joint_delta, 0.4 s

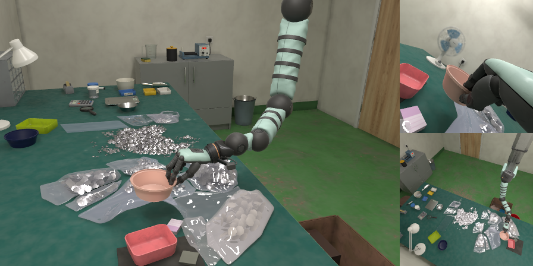R joints -45 12 75 43 -12 2, 551 278 131, 63 2 -78, 78 1 63, 0, tips 15 38 124, 21 51 126, 5 51 125, -11 40 61, -27 38 56. Torso joints 338. Base. Camera 764 1206 661, -29 -89 -36, -95 30 1

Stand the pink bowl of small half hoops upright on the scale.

R583425613467474472500t502517494i499490496m500494497r500501497l500501498 B500500500
